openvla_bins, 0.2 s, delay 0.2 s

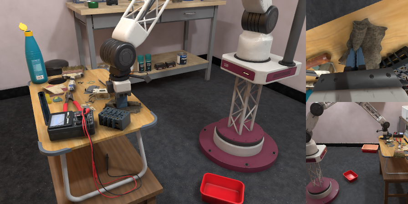R -117 6 890, 0 88 48, 36 44 -82, 4. Camera 1155, 0 -88 -47

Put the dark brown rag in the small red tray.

139 127 130 128 128 128 0
